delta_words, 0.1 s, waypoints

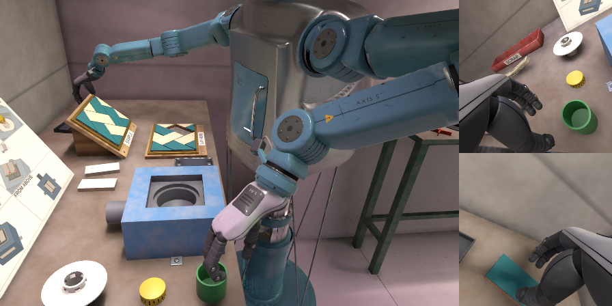R -576 435 1220, 0 100 0, -94 0 33, 44, tips 15 17 125, 24 76 126, 6 77 125. L 23 378 347, 0 100 0, 77 0 64, 42, tips 15 -18 124, 23 -75 125, 7 -75 126. Base. Camera 490, 2 47 88, 100 -5 0

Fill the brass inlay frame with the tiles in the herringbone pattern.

R right 1 down 19 near 1 tipaway 0 open 1t500500500i500500500 L right 0 tipaway 0 close 1t500500500i500501500 B500500500
